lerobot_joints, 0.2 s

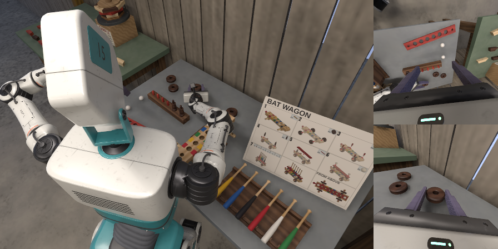R joints 74 3 -117 43 -8 -25 -61, 789 -17 38, 90 25 -35, 26 -97 -1, 60. L joints 105 60 -83 116 86 -91 27, 486 260 261, 41 -2 -91, 45 87 18, 107. Torso joints 325. Base. Camera -247 -338 987, 60 24 -76, 27 -96 -9
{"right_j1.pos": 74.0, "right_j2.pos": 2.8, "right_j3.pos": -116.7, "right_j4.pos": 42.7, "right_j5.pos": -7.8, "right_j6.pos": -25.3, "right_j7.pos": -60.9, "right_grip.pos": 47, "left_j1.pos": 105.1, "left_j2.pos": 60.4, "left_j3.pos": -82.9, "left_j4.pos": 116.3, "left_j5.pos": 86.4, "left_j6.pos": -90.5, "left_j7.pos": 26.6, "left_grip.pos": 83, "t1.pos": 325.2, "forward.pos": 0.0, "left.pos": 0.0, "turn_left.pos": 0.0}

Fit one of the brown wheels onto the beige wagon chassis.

{"right_j1.pos": 80.9, "right_j2.pos": 8.0, "right_j3.pos": -118.6, "right_j4.pos": 56.4, "right_j5.pos": 3.4, "right_j6.pos": -32.4, "right_j7.pos": -62.5, "right_grip.pos": 39, "left_j1.pos": 101.1, "left_j2.pos": 56.6, "left_j3.pos": -84.5, "left_j4.pos": 113.5, "left_j5.pos": 80.8, "left_j6.pos": -84.8, "left_j7.pos": 29.9, "left_grip.pos": 65, "t1.pos": 324.9, "forward.pos": 0.0, "left.pos": 0.0, "turn_left.pos": 0.0}
